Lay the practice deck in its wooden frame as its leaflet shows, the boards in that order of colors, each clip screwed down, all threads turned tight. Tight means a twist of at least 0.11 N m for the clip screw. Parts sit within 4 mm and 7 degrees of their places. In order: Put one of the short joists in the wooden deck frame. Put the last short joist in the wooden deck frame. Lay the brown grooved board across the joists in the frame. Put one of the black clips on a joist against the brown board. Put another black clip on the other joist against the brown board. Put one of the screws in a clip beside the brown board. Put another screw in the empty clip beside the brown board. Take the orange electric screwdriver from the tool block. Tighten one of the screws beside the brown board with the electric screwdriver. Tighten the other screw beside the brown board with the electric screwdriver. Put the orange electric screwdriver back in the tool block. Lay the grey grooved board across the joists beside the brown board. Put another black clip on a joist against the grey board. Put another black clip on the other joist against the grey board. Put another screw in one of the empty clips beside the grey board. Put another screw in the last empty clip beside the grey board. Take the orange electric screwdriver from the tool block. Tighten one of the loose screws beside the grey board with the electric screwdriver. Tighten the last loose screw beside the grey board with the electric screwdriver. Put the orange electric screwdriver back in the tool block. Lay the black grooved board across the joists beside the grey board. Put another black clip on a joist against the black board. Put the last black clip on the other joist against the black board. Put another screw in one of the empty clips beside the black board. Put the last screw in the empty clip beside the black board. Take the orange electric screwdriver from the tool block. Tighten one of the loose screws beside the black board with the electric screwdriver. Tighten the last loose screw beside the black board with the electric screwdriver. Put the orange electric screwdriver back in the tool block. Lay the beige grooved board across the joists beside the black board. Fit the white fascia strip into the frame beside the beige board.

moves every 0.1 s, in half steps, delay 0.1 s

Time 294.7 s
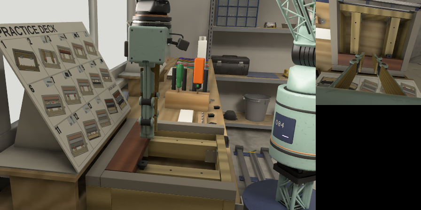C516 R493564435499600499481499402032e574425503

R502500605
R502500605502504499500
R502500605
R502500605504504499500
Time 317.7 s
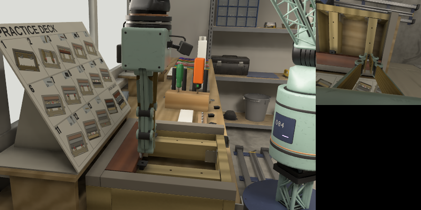C516 R492564401500600500485500401008e571448482

R500512500
R500512500
R500512500
R500508500
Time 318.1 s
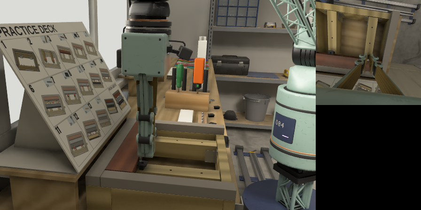C516 R492567401500600500485500401008e571449482

R500504500
R500506500
hold
hold
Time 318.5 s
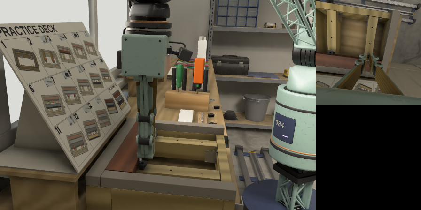C516 R492567401500600500485500401008e571449482

R500502500
R500498500
R500490500
R500484500
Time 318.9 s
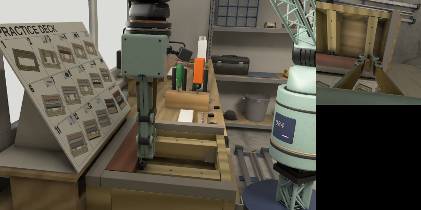C516 R492566401500600500485500401008e571449482

R500484500
R500490500
hold
hold
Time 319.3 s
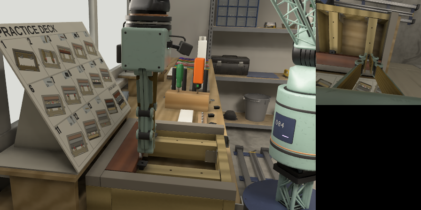C516 R492564401500600500485500401008e571448482

hold
R500502498
R502506499
R504510499
R506512499
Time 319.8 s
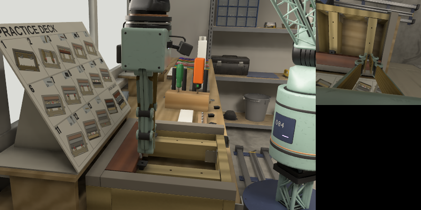C516 R492565400500600500485500401008e571449482

R504512499
R502510500
R500508500
R500506500
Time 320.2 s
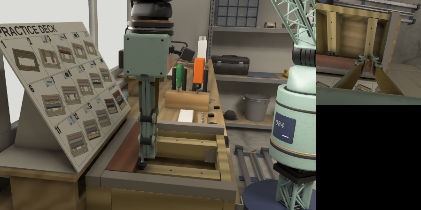C516 R493567400500600500485500401008e571449482

hold
hold
hold
R500502500
hold
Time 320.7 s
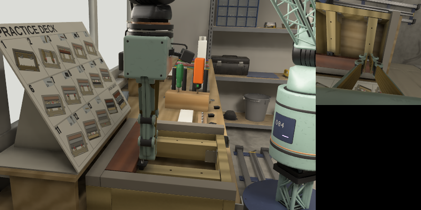C516 R493568400500600500485500401008e571449482

R500506500
R500506502
R498506501
R496502501
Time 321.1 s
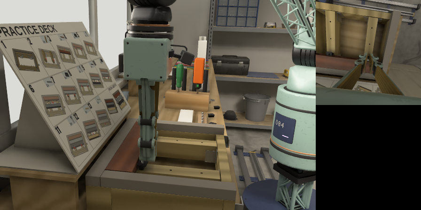C516 R493569401500600500485500401008e571449481

R496502501
R498502501
R498500501
hold
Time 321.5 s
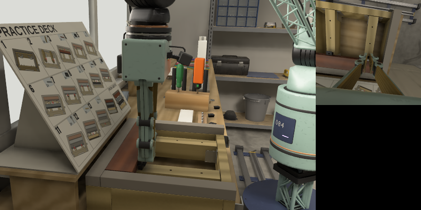C516 R492569401500600500485500401008e570450482

R500502500
hold
R500504498
R500504500500500500510
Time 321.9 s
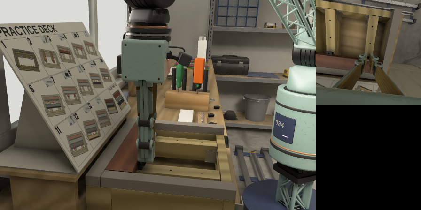C516 R492569401500600500485500401008e570450481

R500504500500500500509
hold
hold
hold
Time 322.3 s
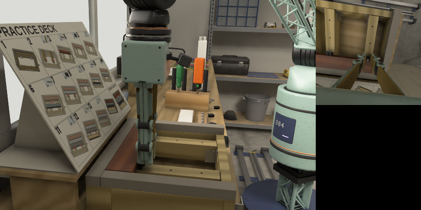C516 R492570401500600500485500401017e570450481

hold
R501474502
R506450510
R523454544
R538482576
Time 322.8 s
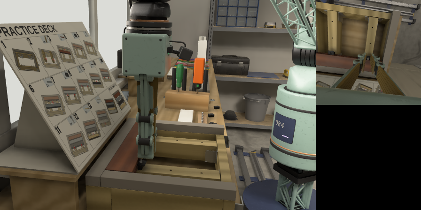C516 R493563402500600500485500401017e573443485

R546494595
R547496597
R547498597
R547498597
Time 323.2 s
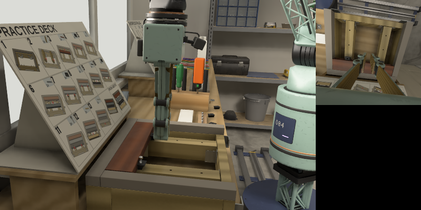C516 R503563423499600499485499401017e581423499

R548498595
R547498597
R547500597
R547500597
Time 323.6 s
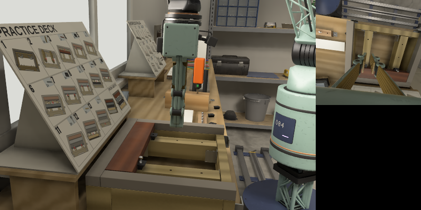C516 R515562447499600498485498401017e588409511

R548498595
R547498597
R547498597
R545500597
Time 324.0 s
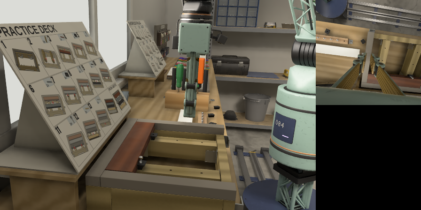C516 R526562468499600498485498401017e595398523

R548500595
R546504593
R543516590
R538534583
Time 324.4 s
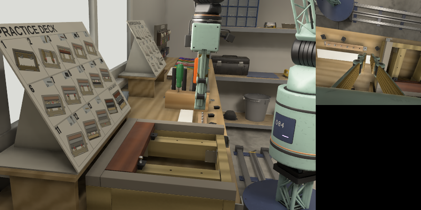C516 R535563485499600498485498401017e601391534

R533552569
R527560553
R515552532
R507540514
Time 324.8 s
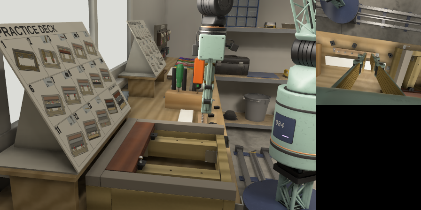C516 R542575500500600499485499401017e597392536

R501526504
R500516502
hold
hold
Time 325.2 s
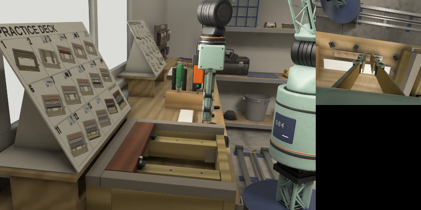C516 R542579500500600500485500401017e594394534

hold
R500508500
R498518500
R498522500
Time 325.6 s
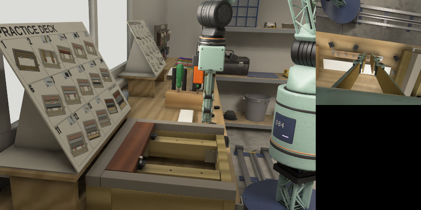C516 R542582500500600500485500401017e593395533

R500520500
R500516500
R500512500
hold
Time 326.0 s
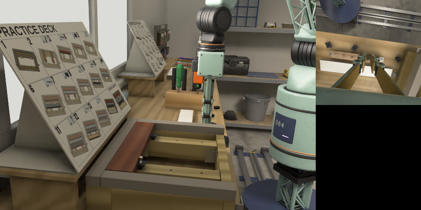C516 R542585500500600500485500401017e590397532

hold
R500500500500500500483
hold
hold
hold
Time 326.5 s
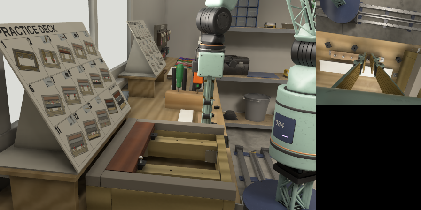C516 R542585500500600500485500401008e590397532

hold
hold
R500490500
R500480500
R500464500
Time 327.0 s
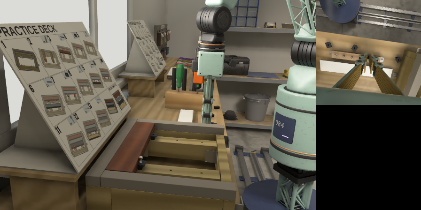C516 R542583500500600500485500401008e592396533

R499452498
R489440485
R476436470
R464438451
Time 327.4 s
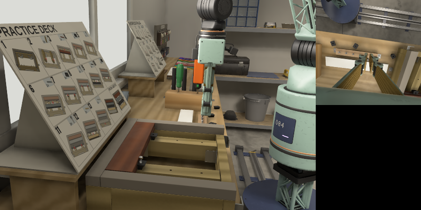C516 R538569496500600500485500401008e598391536

R453448436
R443466425
R437480418
R434490413
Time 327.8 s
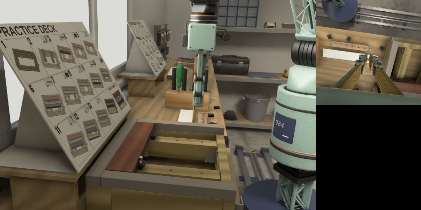C516 R528562482501600501485502401008e596395530

R434494413
R434496413
R434496411
R434496411
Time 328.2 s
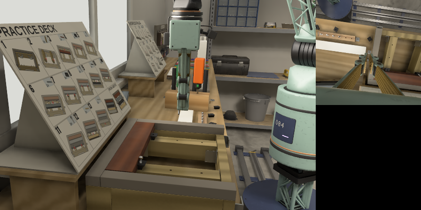C516 R512560461502600502485502401008e587404520

R436496413
R440500421
R448504431
R464514451
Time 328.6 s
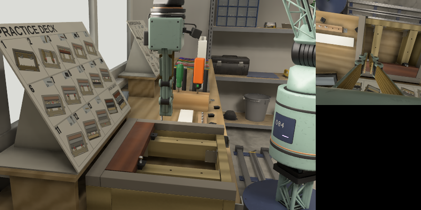C516 R500559445502600502485502401008e579416510

R480522473
R490522490
R497516497
hold
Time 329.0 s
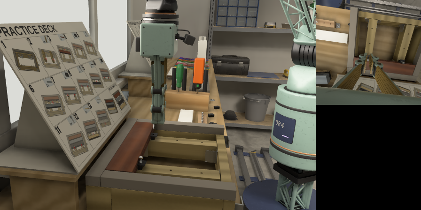C516 R499563443500600500485500401008e577419507

hold
hold
R498504500
R498506500
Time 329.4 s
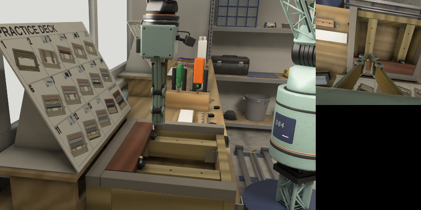C516 R498564443500600500485500401008e577419507

R500510500
R500512500
R500514500
R500512500
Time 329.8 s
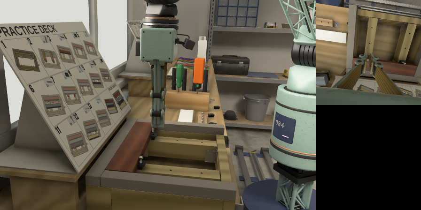C516 R498566443500600500485500401008e576420507

R500508500
R500506500
hold
hold
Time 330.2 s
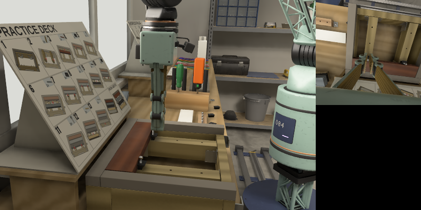C516 R498567443500600500485500401008e576421506

hold
R500502500
R500504500
R500508500
R500510500
R500508500
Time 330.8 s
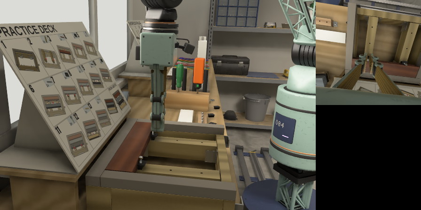C516 R498569443500600500485500401008e575422506

R500506502500500500510
R500502500500500500509
hold
R500498500
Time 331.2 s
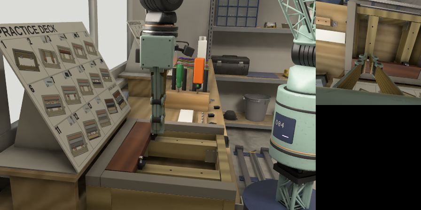C516 R498570443500600500485500401017e575422506

hold
hold
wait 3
R500474502
R504448509
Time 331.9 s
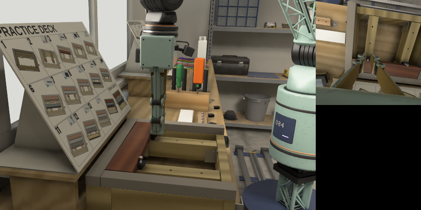C516 R498568443500600500485500401017e576421506

R517444543
R528460576500502500500
R533466596
R535468596500502500537
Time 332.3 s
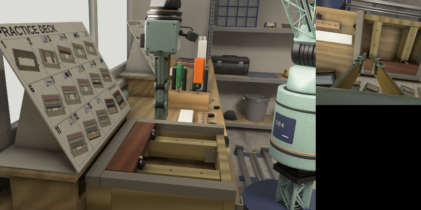C516 R503558457499600499484499401017e583409517

R535472598
R535472598503502497500
R535472598
R535472598503502497500
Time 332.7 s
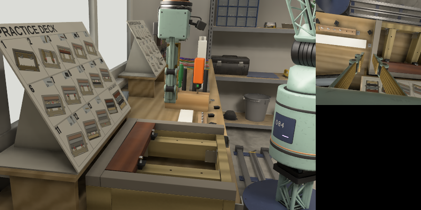C516 R511552478499600498482498402054e591397532

R535470598
R535470598505502497500
R535472596505502497500
R535472598505502497500
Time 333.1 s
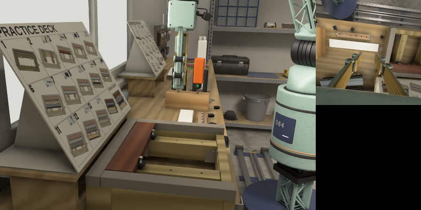C516 R518546497499600498481498402054e601387545

R535472598
R535472598505502497500
R535472598
R535472598504502499500
